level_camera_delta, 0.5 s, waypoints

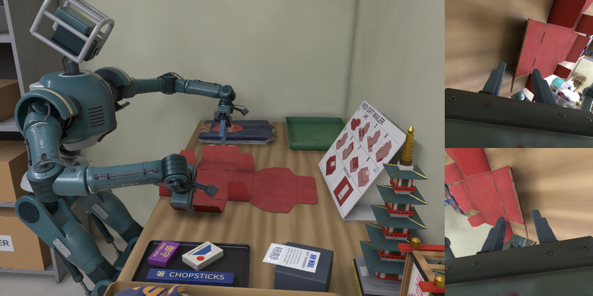R -94 534 1022, 11 73 67, -13 68 -72, 45. L -4 535 1570, -11 73 -67, -12 -68 -72, 45. Base. Camera 617, 0 35 94, 100 1 0

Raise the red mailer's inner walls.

R502531526502500499483 L496531473497500501484 B500500500
